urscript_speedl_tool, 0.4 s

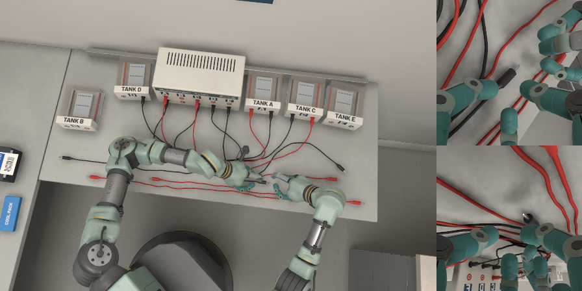R 213 1191 178, -51 77 39, -83 -33 -45, 25, tips 0 -20 147, 18 10 147, -18 11 147. L 128 1195 182, 69 72 -9, 71 -69 -9, 25, tips 0 20 147, 18 -10 146, -18 -11 147. Base. Camera 1242, 0 97 25, 100 0 0

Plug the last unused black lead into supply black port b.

speedl(in_tool([-0.007, 0.003, 0.056, 0.00, 0.00, 0.00]), a=5) # right
rq_move(209) # right
set_thumb([0.000, 0.000, 0.000]) # right
set_index([0.000, 0.000, 0.000]) # right
set_middle([0.000, 0.000, 0.000]) # right
speedl(in_tool([0.001, -0.004, 0.051, 0.00, 0.00, 0.00]), a=5) # left
rq_move(209) # left
set_thumb([0.000, 0.000, 0.000]) # left
set_index([0.000, 0.000, 0.000]) # left
set_middle([0.000, 0.000, 0.000]) # left
set_base([0.000, 0.000, 0.000])
